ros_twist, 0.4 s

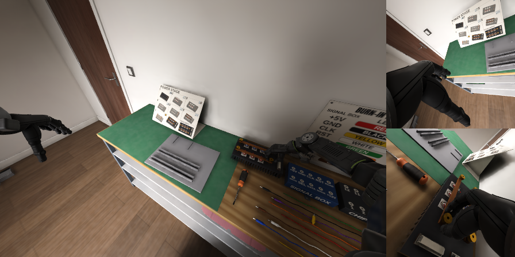R 500 -491 81, -1 -1 -100, 64 77 -1, 24, tips 12 21 104, 20 58 105, 5 58 105, -8 34 55, -18 33 49. L 425 330 404, 0 0 -100, -100 0 0, 81, tips 13 10 103, 18 -89 104, 3 -90 105, -11 -90 102, -24 -88 86. Base. Camera 136 -12 665, 75 -10 -65, -13 -99 0

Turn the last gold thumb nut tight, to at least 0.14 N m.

right_twist: {linear: {x: -0.001, y: 0.002, z: 0.002}, angular: {x: 0.01, y: -0.01, z: 0.18}}
right_gripper: {position: 0.024}
right_thumb: {thumb_x: 0.000, thumb_y: 0.000, thumb_z: 0.000}
right_index: {index_x: 0.000, index_y: 0.000, index_z: 0.000}
right_middle: {middle_x: 0.000, middle_y: 0.000, middle_z: 0.000}
right_ring: {ring_x: 0.000, ring_y: 0.000, ring_z: 0.000}
right_little: {little_x: 0.000, little_y: 0.000, little_z: 0.000}
left_twist: {linear: {x: 0.000, y: 0.001, z: 0.000}, angular: {x: 0.00, y: 0.00, z: 0.00}}
left_gripper: {position: 0.081}
left_thumb: {thumb_x: 0.000, thumb_y: 0.000, thumb_z: 0.000}
left_index: {index_x: 0.000, index_y: 0.000, index_z: 0.000}
left_middle: {middle_x: 0.000, middle_y: 0.000, middle_z: 0.000}
left_ring: {ring_x: 0.000, ring_y: 0.000, ring_z: 0.000}
left_little: {little_x: 0.000, little_y: 0.000, little_z: 0.000}
cmd_vel: {linear: {x: 0.000, y: 0.000}, angular: {z: 0.000}}
